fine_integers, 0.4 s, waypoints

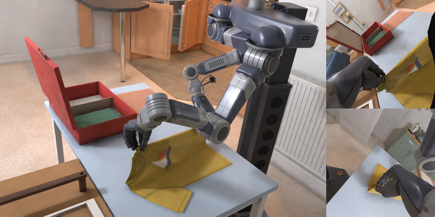R 219 122 93, 0 -1 -100, -37 93 0, 0, tips 15 38 125, 20 51 126, 6 49 126, -12 47 122, -28 49 109. L 524 325 160, 0 0 -100, -36 93 0, 0, tips 16 -39 125, 21 -53 127, 3 -51 125, -12 -47 122, -28 -49 109. Base. Camera 654 1175 776, -20 -86 -48, -98 19 6
21924,12232,9256,5891,-30802,77,0,1537,3756,12503,2026,5144,12563,638,4937,12633,-1246,4732,12209,-2802,4926,10935,52372,32458,16044,-5749,30857,-6,0,1565,-3861,12542,2139,-5329,12652,296,-5058,12540,-1246,-4714,12191,-2803,-4927,10934,0,0,0

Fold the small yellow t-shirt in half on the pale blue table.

21904,12217,9243,5785,-30894,29,0,1974,7519,10570,1895,3267,11623,488,3729,11969,-1245,4719,12205,-2788,5000,10933,50682,34441,17529,-5772,30935,6,49,1962,-7757,10540,1881,-2932,11527,475,-4142,11996,-1245,-4783,12189,-2789,-5001,10933,-33,4,4
